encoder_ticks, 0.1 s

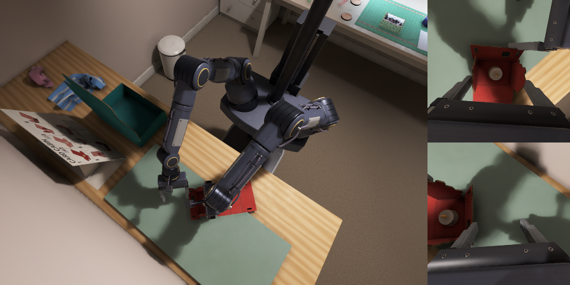R joints -8 52 -13 83 24 24 -65, 639 -133 71, 39 31 -86, 67 -74 4, 89. L joints -36 65 -36 65 28 63 -46, 580 -9 110, -2 -21 -98, -75 -64 16, 110. Torso joints 522. Base. Camera 702 74 1025, -35 -20 -91, -55 84 3
1957,2643,1897,2989,2317,2320,1310,89,1641,2782,1637,2782,2371,2764,1525,110,522,0,0,2048

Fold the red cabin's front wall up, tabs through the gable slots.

1939,2630,1896,3016,2318,2311,1321,90,1636,2786,1633,2787,2368,2751,1529,110,521,0,0,2048
